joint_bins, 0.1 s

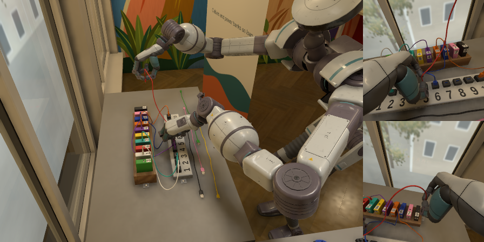R joints 90 48 -40 110 53 -81 61, 807 -196 242, 12 36 -93, 98 -16 6, 0, tips 22 47 134, 27 67 137, 9 56 79. L joints 107 45 -88 122 35 -69 102, 709 18 66, 11 -36 -92, -98 -17 -5, 7, tips 24 -39 133, 26 -78 136, 8 -56 98. Torso joints 371. Base. Camera 811 942 880, -12 -78 -61, -99 15 0

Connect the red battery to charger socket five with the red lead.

128 128 128 128 128 128 128 0 128 128 128 128 128 128 128 128 128 128 128 128 128 128 128 128 2 128 127 128 128 129 128 128 128 128 128 128 128 128
